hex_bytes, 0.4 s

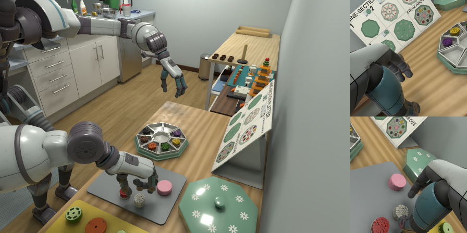R -84 573 447, 1 100 1, 99 -1 11, 28, tips 21 25 153, 22 92 154, 9 54 93. L 7 511 1013, 0 100 0, -84 -1 55, 59, tips 21 -18 153, 33 -98 154, 9 -98 154. Base. Camera 647, 3 55 84, 100 -5 0

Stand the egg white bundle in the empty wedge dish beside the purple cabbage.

7FC7F98448008017F2C518008008008008008008008008008008008008008008007F4800800800800800800800800800800800800
